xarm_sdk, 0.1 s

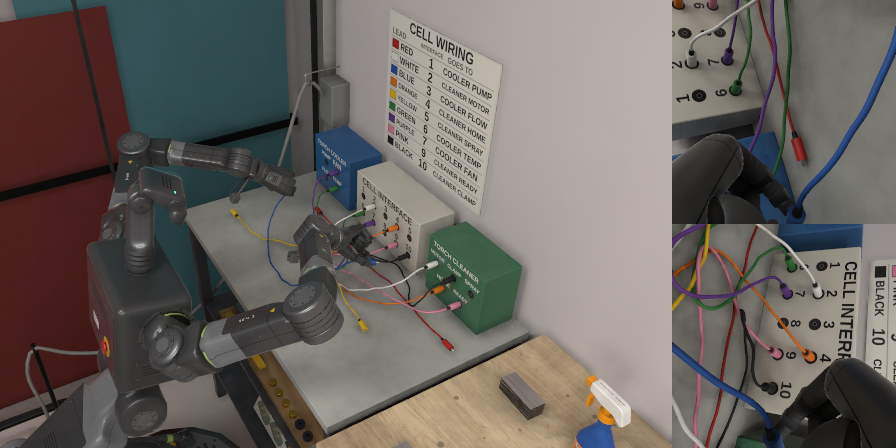R 600 -119 130, 56 -42 -71, 59 81 -1, 2, tips 15 34 124, 16 57 126, 7 45 63, -10 43 56, -22 42 51. L 598 350 78, 52 53 -66, -59 79 17, 2, tips 15 -34 124, 16 -57 126, 7 -45 63, -10 -42 56, -22 -42 51. Base. Camera -131 -1243 1215, 40 70 -59, 87 -49 0
right.set_servo_cartesian([600.1, -119.0, 130.0, -179.0, 44.8, 144.5])
right.set_gripper_position(15)
right.move_thumb(15.1, 34.5, 124.1)
right.move_index(15.8, 57.3, 125.8)
right.move_middle(6.5, 45.1, 62.6)
right.move_ring(-10.1, 43.2, 55.9)
right.move_little(-21.8, 41.7, 51.1)
left.set_servo_cartesian([597.6, 350.4, 77.6, 165.9, 46.9, -153.5])
left.set_gripper_position(21)
left.move_thumb(14.9, -33.6, 124.0)
left.move_index(16.4, -56.5, 125.7)
left.move_middle(6.7, -45.3, 62.8)
left.move_ring(-10.0, -42.2, 56.1)
left.move_little(-21.9, -42.0, 50.6)
base.move(0.0, 0.0, 0.0)

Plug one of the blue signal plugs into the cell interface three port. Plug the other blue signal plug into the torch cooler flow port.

right.set_servo_cartesian([627.8, -66.9, 127.8, -179.5, 44.7, 153.1])
right.set_gripper_position(0)
right.move_thumb(19.1, 65.3, 110.1)
right.move_index(22.3, 26.6, 109.9)
right.move_middle(6.4, 44.9, 63.1)
right.move_ring(-10.2, 42.9, 55.8)
right.move_little(-21.4, 41.6, 51.1)
left.set_servo_cartesian([626.9, 365.8, 75.6, 164.1, 46.4, -163.8])
left.set_gripper_position(0)
left.move_thumb(18.9, -63.0, 111.1)
left.move_index(21.9, -25.8, 109.7)
left.move_middle(6.7, -44.7, 63.0)
left.move_ring(-10.2, -42.4, 56.0)
left.move_little(-21.6, -42.0, 50.5)
base.move(-0.1, 0.0, 0.0)
